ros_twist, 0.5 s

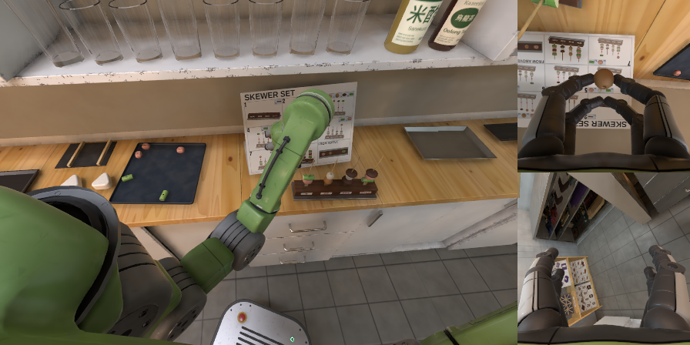R 215 -616 100, -44 -61 -66, -1 74 -68, 126, tips 18 -74 147, 18 74 147, -18 74 147, -18 -74 147. L 565 118 216, 51 29 -81, -50 87 0, 23, tips 19 19 146, 18 -20 146, -18 -7 142, -18 8 142. Base. Head 19 52. Camera 103 24 666, 58 20 -79, 33 -94 0

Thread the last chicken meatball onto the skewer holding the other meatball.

right_twist: {linear: {x: 0.000, y: -0.001, z: 0.000}, angular: {x: 0.00, y: 0.00, z: 0.00}}
right_gripper: {position: 0.126}
right_thumb: {thumb_x: 0.000, thumb_y: 0.000, thumb_z: 0.000}
right_index: {index_x: 0.000, index_y: 0.000, index_z: 0.000}
right_middle: {middle_x: 0.000, middle_y: 0.000, middle_z: 0.000}
right_ring: {ring_x: 0.000, ring_y: 0.000, ring_z: 0.000}
left_twist: {linear: {x: 0.050, y: -0.253, z: 0.028}, angular: {x: 0.00, y: 0.01, z: -0.23}}
left_gripper: {position: 0.009}
left_thumb: {thumb_x: 0.000, thumb_y: 0.000, thumb_z: 0.000}
left_index: {index_x: 0.000, index_y: -0.002, index_z: -0.002}
left_middle: {middle_x: 0.000, middle_y: 0.000, middle_z: 0.000}
left_ring: {ring_x: 0.000, ring_y: 0.000, ring_z: 0.000}
cmd_vel: {linear: {x: 0.000, y: 0.000}, angular: {z: 0.000}}
head: {pan: 0.00, tilt: 0.00}
